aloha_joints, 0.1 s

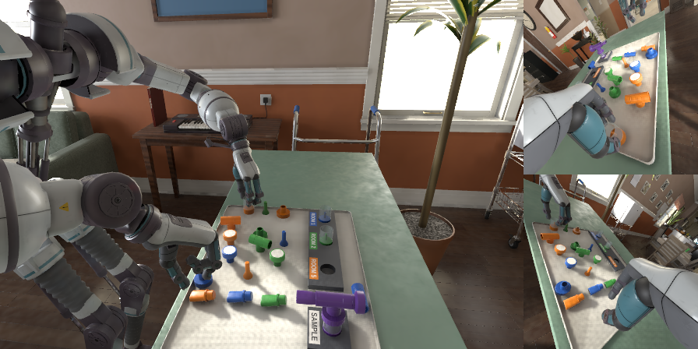R joints 93 83 -96 136 51 -40 31, 493 -268 148, 0 1 -100, 82 57 1, 12, tips 21 35 153, 23 81 155, 9 54 93. L joints 56 68 -63 127 55 -45 8, 508 197 64, 0 0 -100, -63 77 1, 33, tips 22 -30 153, 30 -83 155, 6 -85 154. Torso joints 486. Base. Camera 702 -713 592, -14 89 -43, 99 14 -3
[0.985, 1.193, -1.092, 2.224, 0.954, -0.784, 0.142, 0.28, 0.022, -0.030, 0.153, 0.030, -0.083, 0.155, 0.006, -0.085, 0.154, 1.620, 1.454, -1.670, 2.372, 0.893, -0.706, 0.542, 0.10, 0.021, 0.035, 0.153, 0.023, 0.081, 0.155, 0.009, 0.054, 0.093, 0.486, 0.000, 0.000, 0.000]

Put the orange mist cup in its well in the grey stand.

[0.985, 1.193, -1.092, 2.224, 0.954, -0.784, 0.142, 0.23, 0.022, -0.031, 0.153, 0.030, -0.079, 0.155, 0.006, -0.080, 0.154, 1.620, 1.454, -1.670, 2.372, 0.893, -0.706, 0.542, 0.11, 0.021, 0.035, 0.153, 0.023, 0.081, 0.155, 0.009, 0.054, 0.092, 0.486, 0.000, 0.000, 0.000]
